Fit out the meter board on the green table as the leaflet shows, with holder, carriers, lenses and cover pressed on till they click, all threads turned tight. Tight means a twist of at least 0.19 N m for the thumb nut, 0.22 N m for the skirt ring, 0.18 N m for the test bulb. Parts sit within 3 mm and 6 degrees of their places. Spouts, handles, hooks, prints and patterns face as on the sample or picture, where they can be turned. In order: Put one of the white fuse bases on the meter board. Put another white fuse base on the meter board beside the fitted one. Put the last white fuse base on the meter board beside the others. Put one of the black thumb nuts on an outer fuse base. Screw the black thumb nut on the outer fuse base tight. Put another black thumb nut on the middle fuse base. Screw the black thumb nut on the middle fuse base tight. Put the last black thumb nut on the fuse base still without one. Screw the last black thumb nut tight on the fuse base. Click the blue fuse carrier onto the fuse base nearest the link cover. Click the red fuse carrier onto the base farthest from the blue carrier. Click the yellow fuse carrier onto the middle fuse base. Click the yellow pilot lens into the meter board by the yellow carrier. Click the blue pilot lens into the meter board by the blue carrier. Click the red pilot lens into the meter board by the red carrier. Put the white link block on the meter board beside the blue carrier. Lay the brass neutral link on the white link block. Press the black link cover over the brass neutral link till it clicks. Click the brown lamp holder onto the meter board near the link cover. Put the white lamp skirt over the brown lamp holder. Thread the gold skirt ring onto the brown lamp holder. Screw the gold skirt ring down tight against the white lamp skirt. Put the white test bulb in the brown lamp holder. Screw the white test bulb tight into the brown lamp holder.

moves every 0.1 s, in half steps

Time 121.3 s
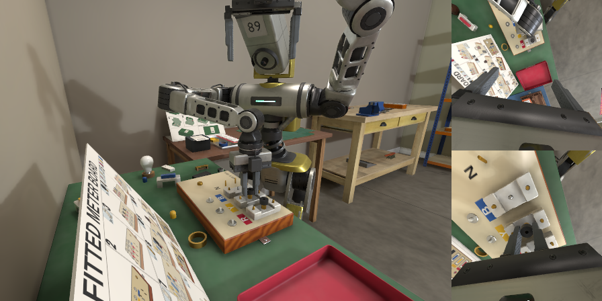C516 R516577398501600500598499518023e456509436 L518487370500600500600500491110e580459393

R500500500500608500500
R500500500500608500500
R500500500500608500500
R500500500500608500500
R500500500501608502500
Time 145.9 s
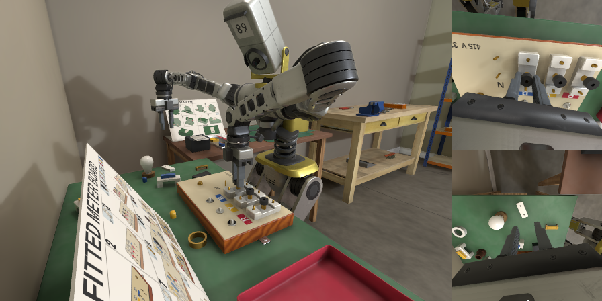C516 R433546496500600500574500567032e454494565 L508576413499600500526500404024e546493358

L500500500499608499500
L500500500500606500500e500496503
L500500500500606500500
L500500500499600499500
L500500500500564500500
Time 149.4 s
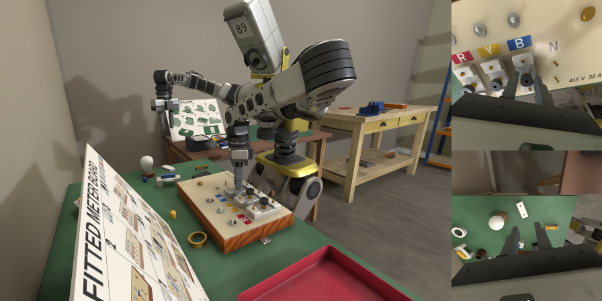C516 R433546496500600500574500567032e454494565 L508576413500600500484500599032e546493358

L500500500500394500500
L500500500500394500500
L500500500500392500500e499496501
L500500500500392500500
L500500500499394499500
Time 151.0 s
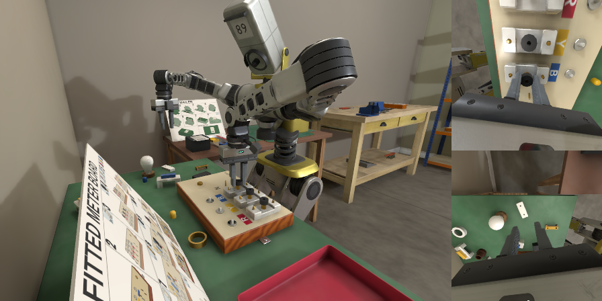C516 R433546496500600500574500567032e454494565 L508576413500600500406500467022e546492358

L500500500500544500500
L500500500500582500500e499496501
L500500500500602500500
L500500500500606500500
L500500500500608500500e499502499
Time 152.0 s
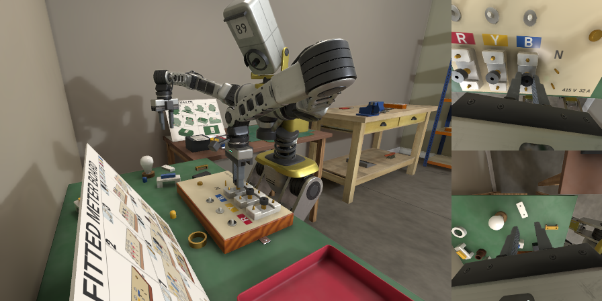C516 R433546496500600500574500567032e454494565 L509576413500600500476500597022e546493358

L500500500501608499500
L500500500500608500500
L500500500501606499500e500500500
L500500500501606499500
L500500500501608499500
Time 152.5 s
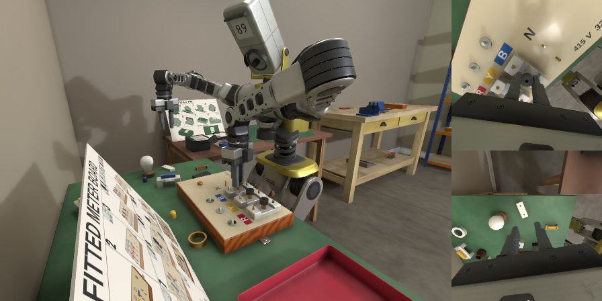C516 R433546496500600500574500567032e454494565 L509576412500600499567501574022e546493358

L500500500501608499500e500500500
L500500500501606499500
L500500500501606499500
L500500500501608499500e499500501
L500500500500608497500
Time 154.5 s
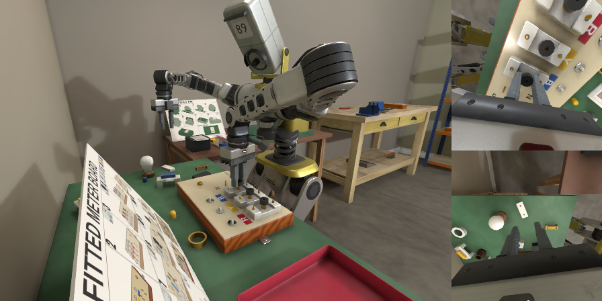C516 R433546496500600500574500567032e454494565 L508576413500600500428500430022e546494357

L500500500500500500509
hold
hold
L500500500500492500500
L500500500500456500500e497494503
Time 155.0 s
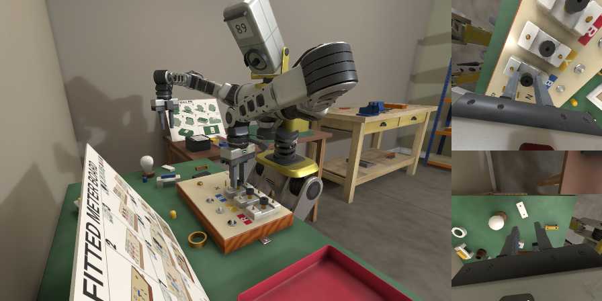C516 R433546496500600500574500567032e454494565 L508576413500600500432500426031e546494357

L500500500500418500500
L500498500500398500500
L500500500500394500500e499498501
L500500500500394500500
L500500500500394500500
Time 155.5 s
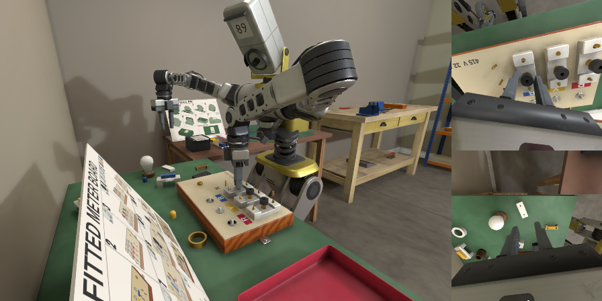C516 R433546496500600500574500567032e454494565 L508576413499600500518500402031e546493358

L500500500500392500500e499498501
L500500500500392500500
L500500500500394500500
L501500499500394500500e499500501
L500500500500392500500
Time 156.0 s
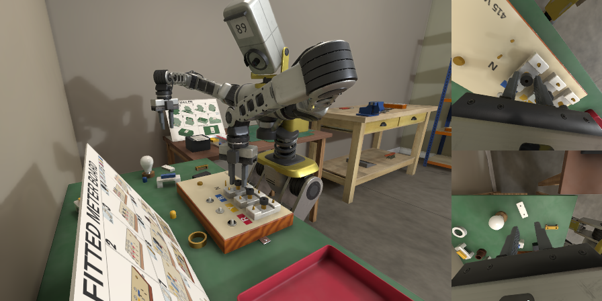C516 R433546496500600500574500567032e454494565 L508576412500600500591500460031e546493358

L500500500500392500500
L500500500500394500500e499494504
L500500500499394501500
L500500500499394501500
L500500500500394500500
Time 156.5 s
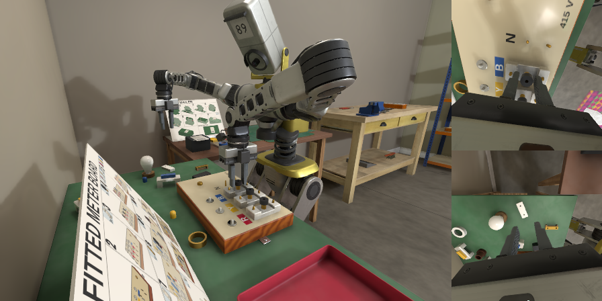C516 R433546496500600500574500567032e454494565 L508576413500600499585501553031e546493358

L500500500500392500500e497500500
L500500500500392500500
L500500500500394500500e499498501
L500500500500394500500
L500500500500394500500
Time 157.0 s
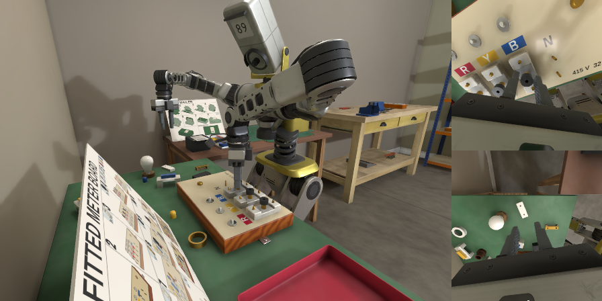C516 R433546496500600500574500567032e454494565 L508576413500600500504500600031e546493358

L501500501500392500500e500496503
L500500500499392499500
L500500500499394499500
L500500500499394501500
L500500500499394501500e500496500
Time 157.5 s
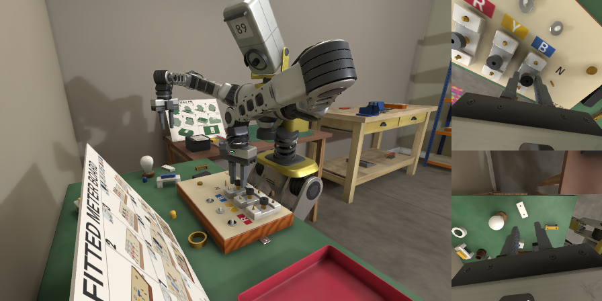C516 R433546496500600500574500567032e454494565 L509576413500600500419500559031e546493358

L500500500500394500500
L500500500500392500500
L500500500500392500500e500496503
L500500500500400500500
L500500500500436500500
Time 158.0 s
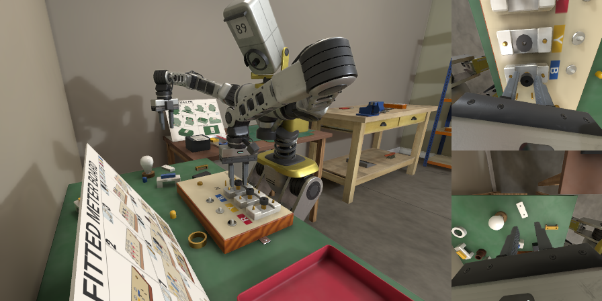C516 R433546496500600500574500567032e454494565 L508576413500600501404500471031e546492358

hold
hold
L500500500500500500469
hold
hold
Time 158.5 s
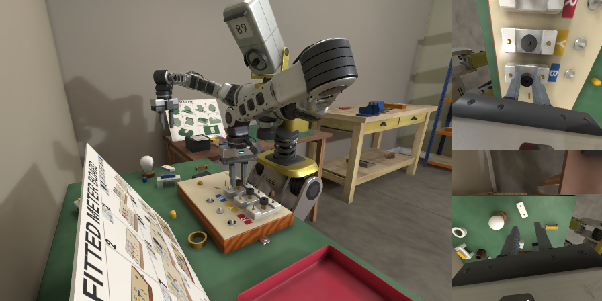C516 R433546496500600500574500567032e454494565 L508576413500600501406500467024e546492358

L500500500
L500500500499508499500
L500500500500544500500
L500500500500582500500
L500500500500602500500e497498503
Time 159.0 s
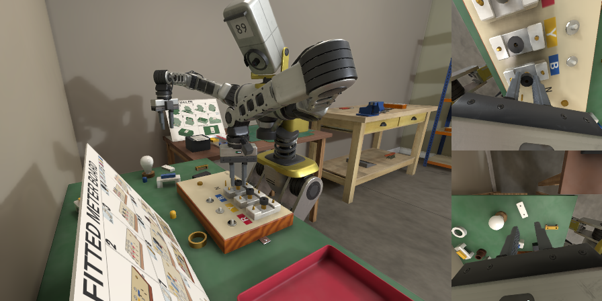C516 R433546496500600500574500567032e454494565 L508576413500600500400500506024e546493358

L500500500500606500500
L500500500500608500500
L500500500501608499500e497500500
L500500500501606499500
L500500500500606500500
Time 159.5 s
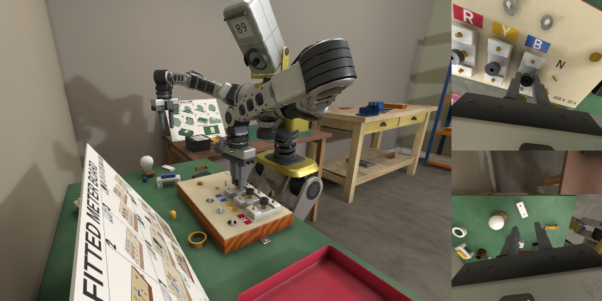C516 R433546496500600500574500567032e454494565 L508576413500600500449500586024e546493358

L500500500500608500500e499498501
L500500500500608500500
L500500500501606499500
L500500500501606499500e499500501
L500500500500608500500
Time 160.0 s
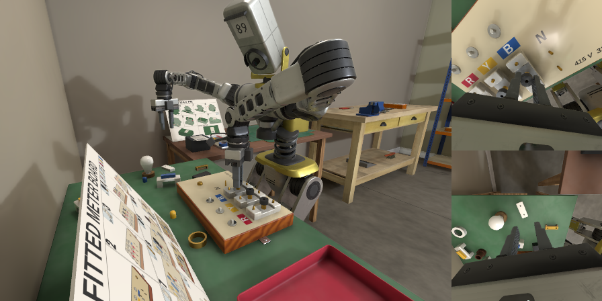C516 R434546496500600500574500567032e454494565 L508576413500600500543500590024e546493358

L500500500500608500500
L500500500500606500500e499500501
L500500500501606499500
L500500500501608499500
L500500500501608499500e500496503
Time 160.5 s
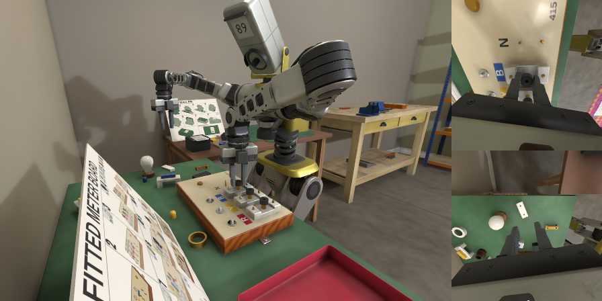C516 R433546496500600500574500567032e454494565 L508576413500600499599500515024e546493358

L500500500501606499500
L500500500501606499500
L500500500499606499500
L500500500499608499500e497498500
L500500500501608499500
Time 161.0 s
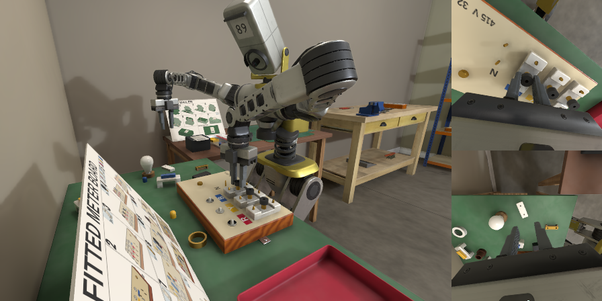C516 R433546496500600500574500567032e454494565 L508576413499600500568500427024e546493358

L500500500500608497500
L500500500499606499500e496498502
L500500500500606500500
L500500500500608500500e499498501
L500500500500608500500
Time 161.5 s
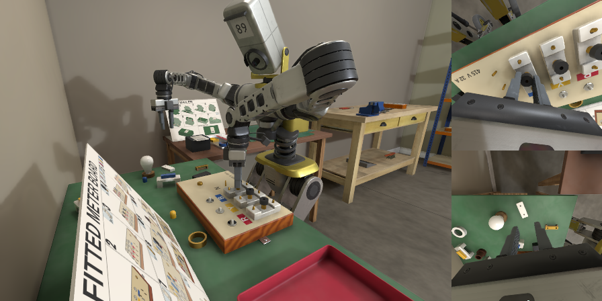C516 R433546496500600500574500567032e454494565 L508576413499600500478500403024e546493358

L500500500500606500500
L500500500500600500500e497500503
L500500500500564500500
hold
L500500500499504499500
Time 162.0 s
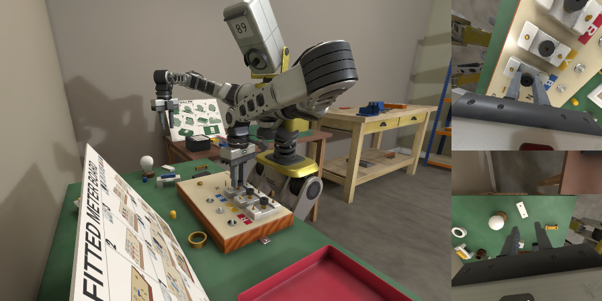C516 R433546496500600500574500567032e454494565 L508576413500600500428500430024e546493358

hold
hold
L500500500500500500510
L500500500500500500508
hold
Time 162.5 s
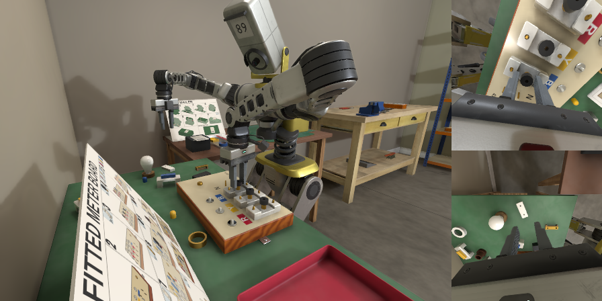C516 R433546496500600500574500567032e454494565 L508576413500600500428500431032e546493358

hold
L500500500500492500500
L500500500500456500500
L500500500500418500500e499500501
L500500500500398500500
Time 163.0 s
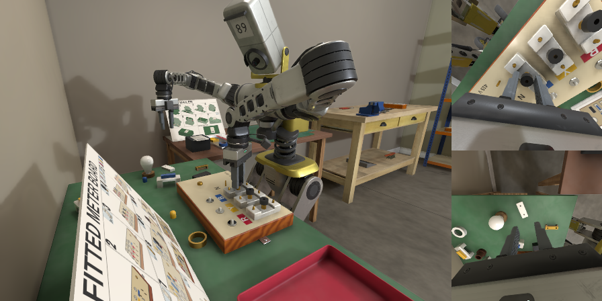C516 R433546496500600500574500567032e454494565 L508577413500600500461500408032e546493358

L500500500500394500500e500494503
L500500500500392500500
L500500500500392500500
L500500500500394500500
L500500500500394500500e497494503
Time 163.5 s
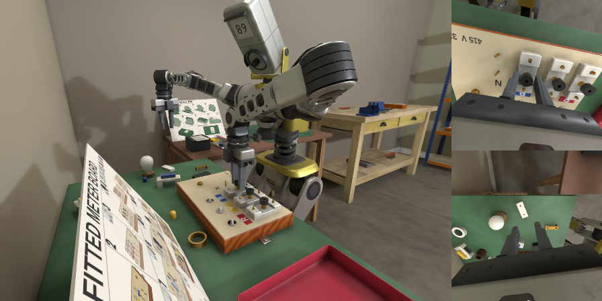C516 R433546496500600500574500567032e454494565 L508577413500600500554500416032e546494358

L500500500499392501500
L500500500499392501500
L500500500500394500500
L500500500500394500500e499498501
L500500500500394500500
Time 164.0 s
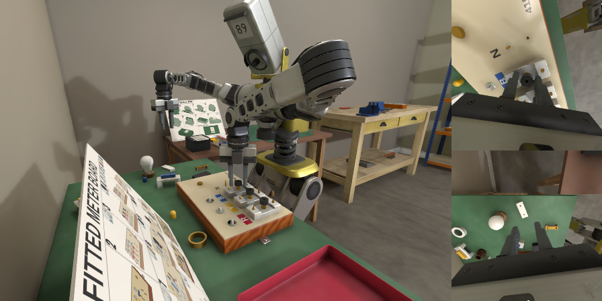C516 R433546496500600501574500567032e454494565 L508577413500600499600500497032e546493358

L500500500500394500500
L500500500500392500500e500496500
L500500500500392500500
L500500500499394501500
L500500500499394501500
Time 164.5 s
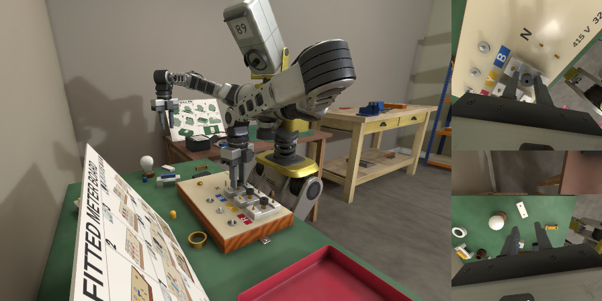C516 R433546496500600500574500567032e454494565 L508577412500600499558501581032e546493358

L500500500500394500500e499498501
L500500500500392500500
L500500500500392500500
L501500501500394500500e500498500
L500500500500394500500
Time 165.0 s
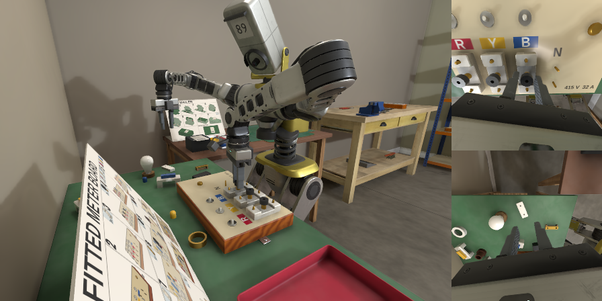C516 R433546496500600500574500567032e454494565 L509576413500600500466500594032e546493358

L500500500500394500500
L500500500500392500500e500496503
L500500500499392499500
L500500500499394499500
L500500500499394501500
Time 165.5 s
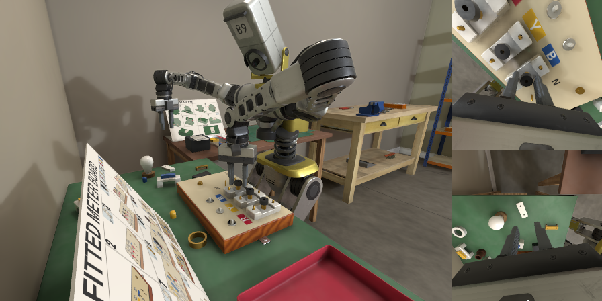C516 R433546496500600500574500567032e454494565 L508577413501600500403501524032e546493358

L500500500499394501500e500498500
L500500500500400500500
L500500500500436500500
L500500500500476500500
L500500500500496500500
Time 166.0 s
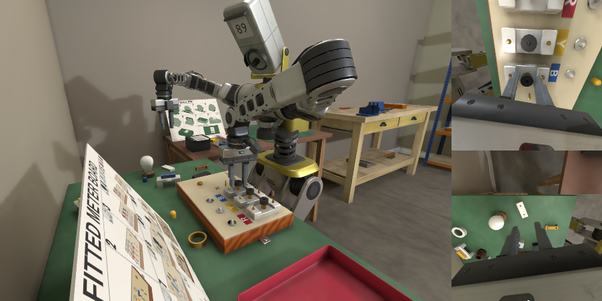C516 R433546496500600500574500567032e454494565 L508576413500600500406500467032e546493358

L500500500500500500468
hold
hold
hold
L500500500500508500500
L500500500500544500500
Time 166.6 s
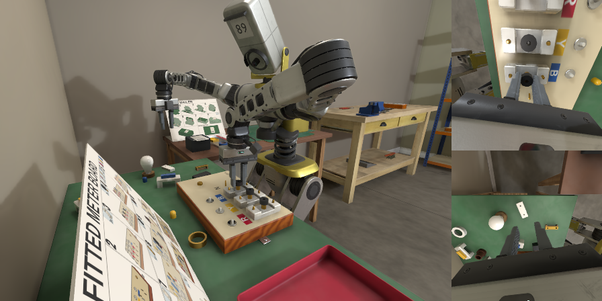C516 R433546496500600500574500567032e454494565 L508576413500600500405500469023e546493358

L500500500500582500500e499496501
L500500500500602500500
L500500500500606500500
L500500500501606499500e499500501
L500500500501606499500
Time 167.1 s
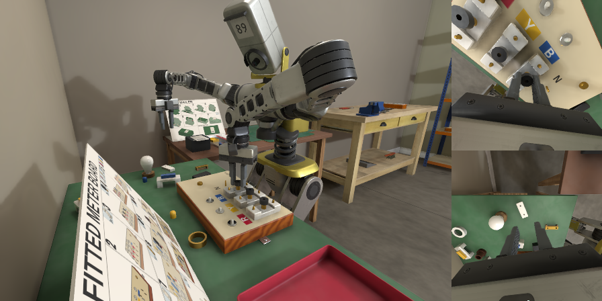C516 R433546496500600501574500567032e454494565 L508577413500600500415500552023e546493358

L500500500500608500500
L500500500500608500500e497498500
L500500500500608500500
L500500500500606500500
L500500500500606500500e499498501
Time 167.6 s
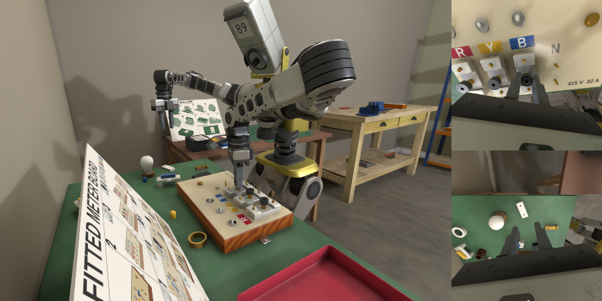C516 R433546496500600500574500567032e454494565 L509577413501600500495500600023e545493358

L500500500500608500500
L500500500500608500500
L500500500501606499500e500500500
L500500500501606499500
L500500500501608499500
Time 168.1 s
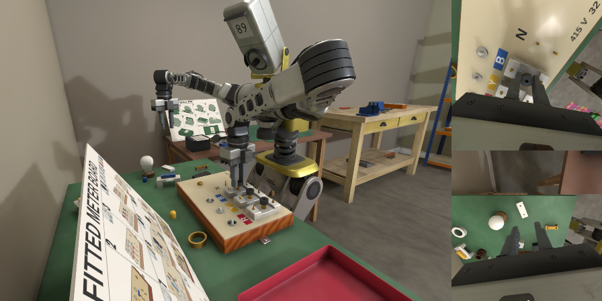C516 R433546496500600500574500567032e454494565 L508577413500600499580500560023e545493358

L500500500501608499500e500500500
L500500500501606499500
L500500500500606500500
L500500500500606500500e500496503
L500500500500608500500
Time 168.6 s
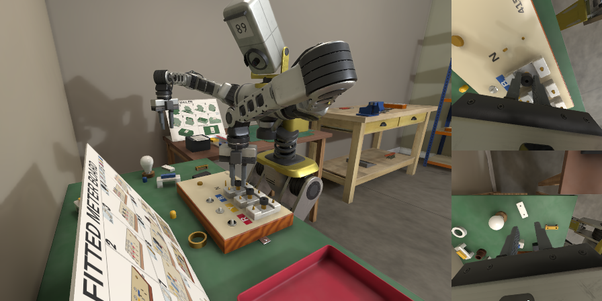C516 R433546496500600501574500567032e454494565 L508577413499600500595500468023e546493358

L500500500499608499500
L500500500499608499500
L500500500501606499500e499498501
L500500500501606499500
L500500500500608500500
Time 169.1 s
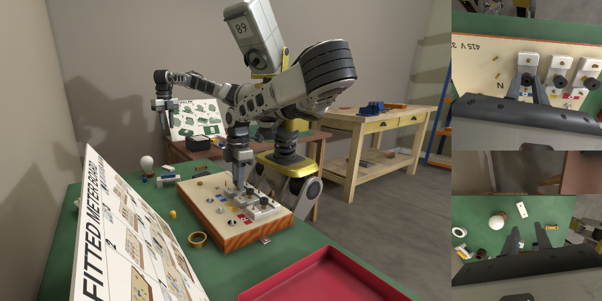C516 R433546496500600500574500567032e454494565 L508577413500600500526500404023e546493358

L500500500500608500500e499500501
L500500500500606500500
L500500500500606500500
L500500500500600500500e499498501
L500500500500564500500
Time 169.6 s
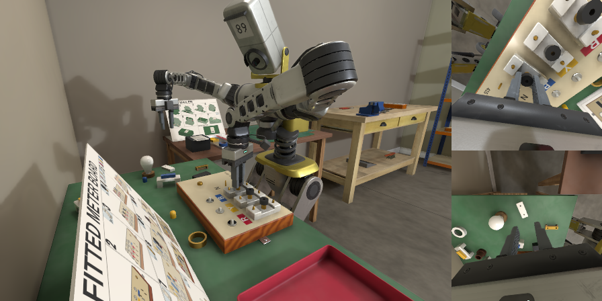C516 R433546496500600500574500567032e454494565 L508577413500600500436500423023e546493358

L500500500500524500500
hold
hold
L500500500500500500510
L500500500500500500509
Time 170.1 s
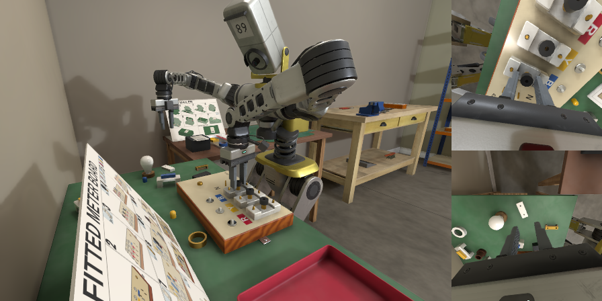C516 R433546496500600500574500567032e454494565 L508577413500600500428500430033e546493358

hold
hold
L500500500500478500500
L500500500500440500500
L500500500500410500500
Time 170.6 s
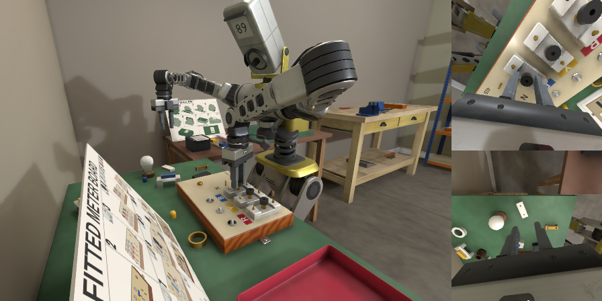C516 R433546496500600500574500567032e454494565 L508577413500600500451500413032e546493358

L500500500500400500500e499498501
L500500500500400500500
L500500500500400500500
L500500500500400500500e499498501
L500500500500400500500
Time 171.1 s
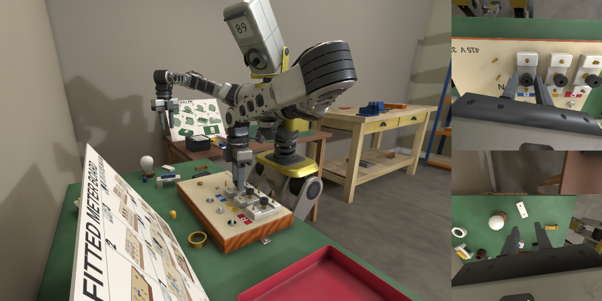C516 R433546496500600500574500567032e454494565 L508577413500600500539500408032e546493358

L500500500500400500500
L500500500500400500500e499498501
L500500500500422500500
L500500500500460500500
L500500500
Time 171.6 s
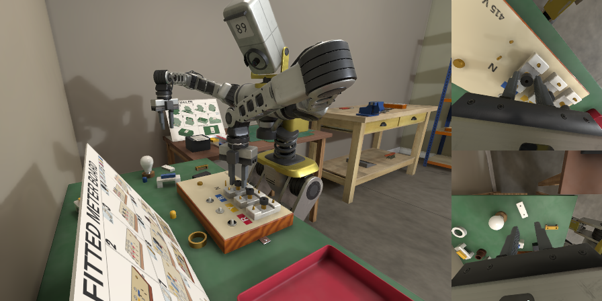C516 R433546496500600500574500567032e454494565 L508577413500600500586500449032e546493358

hold
L500500500500500500468
hold
hold
hold
L500500500500520500500
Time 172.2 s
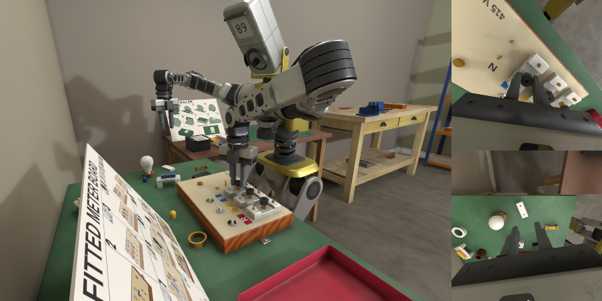C516 R433546496500600500574500567032e454494565 L508577413500600500586500449023e546493358

L500500500500552500500
L500500500500582500500e499500501
L500502500500600500500
L500502500500608500500e499498501
L500504500500606500500
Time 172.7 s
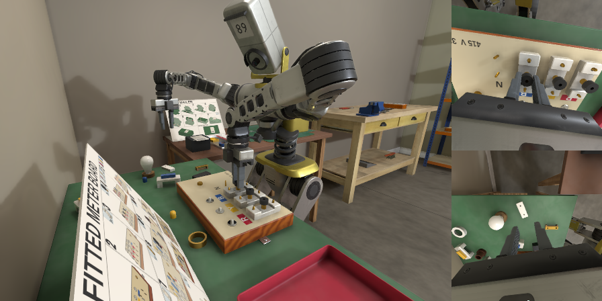C516 R433546496500600500574500567032e454494565 L508577413500600500532500405022e546493358

L500504500500596500500
L500504500500582500500
L500506500500558500500e496500502
hold
L500504500500510500500
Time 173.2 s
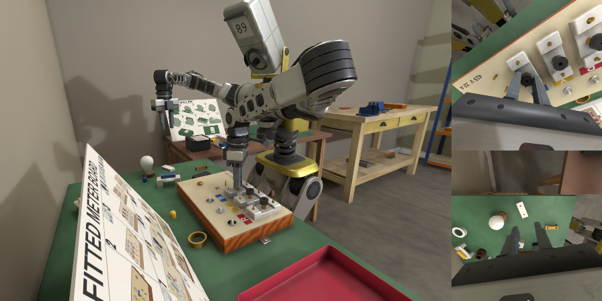C516 R433546496500600500574500567032e454494565 L508577413499600500475500403024e546493358

hold
hold
L500502500499504499510
L500500500499502499509
L500500500500502500500
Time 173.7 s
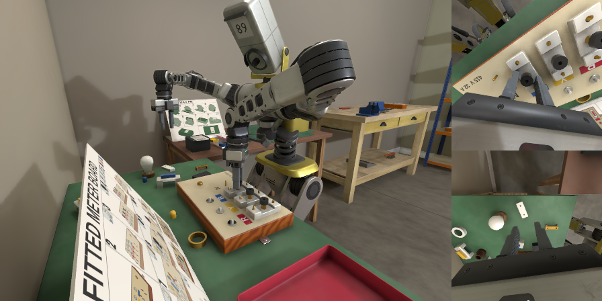C516 R433546496500600500574500567032e454494565 L508577413500600500473500404033e545493358

hold
hold
hold
hold
L500482500
L500462500500498500500
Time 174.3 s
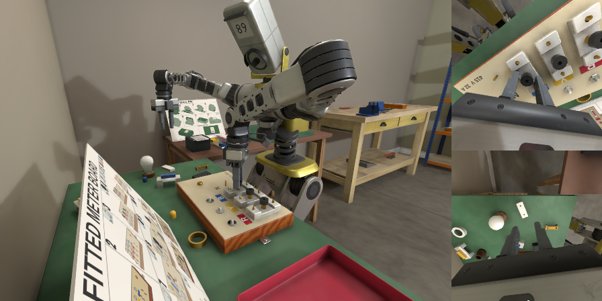C516 R433546496500600500574500567032e454494565 L508576413500600500472500404033e546493358

L503450500500486500500
L503444497500472500500
L503442494500464500500
L505442488500462500500e537474504
L512450478500462500500e551482500
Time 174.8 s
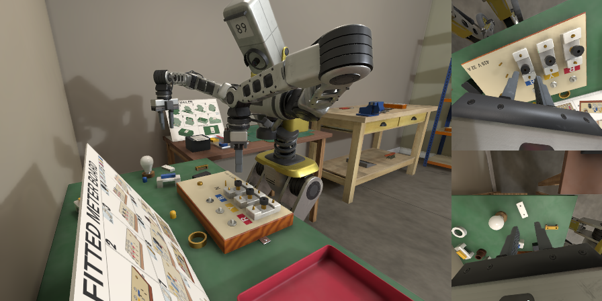C516 R433546496500600500574500567032e454494565 L509561411500600500496500400033e554486358

L518460468500464500500
L525482458501464499500
L526502453500464500500
L523528459500462500500
L517546472499462499500
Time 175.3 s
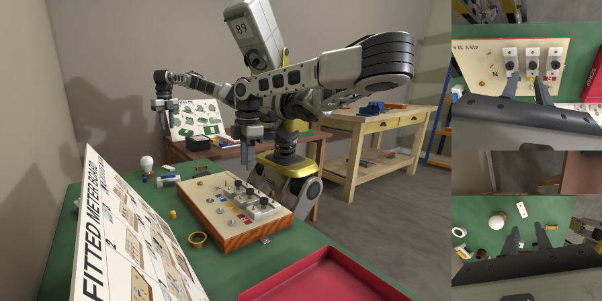C516 R434546496500600500574500567032e454494565 L515558401499600500530501405033e570492355

L510556482499464499500
L505558491500466500500e497536492
L503554497500472500500e494540489
L501548499500480500500e491534492
L499538499e490522496
